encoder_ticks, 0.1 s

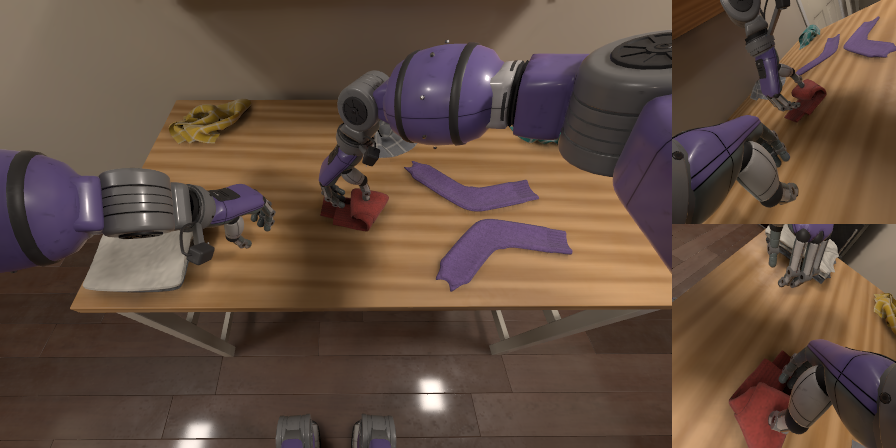R joints 110 17 -109 74 96 -59 -28, 521 -36 837, -5 -43 -90, 10 89 -43, 42, tips 14 18 124, 21 75 125, 4 75 125, -13 75 122. L joints 108 64 -113 128 37 -41 52, 420 150 862, 1 -1 -100, -82 57 -1, 32, tips 15 -23 124, 21 -70 125, 4 -70 125, -13 -70 121. Torso joints 438. Base. Head 0 57. Camera 153 0 1307, 54 0 -84, 0 -100 0
3295,2245,809,2894,3137,1381,1729,42,14,18,124,21,75,125,4,75,125,-13,75,122,3272,2776,763,3505,2468,1582,2644,32,15,-23,124,21,-70,125,4,-70,125,-13,-70,121,438,0,0,2048,2047,2699

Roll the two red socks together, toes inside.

3289,2252,818,2897,3142,1390,1720,41,15,18,124,21,75,125,4,75,125,-13,76,122,3272,2776,763,3505,2468,1582,2644,32,15,-24,124,21,-70,125,4,-70,125,-13,-70,121,438,0,0,2048,2047,2698
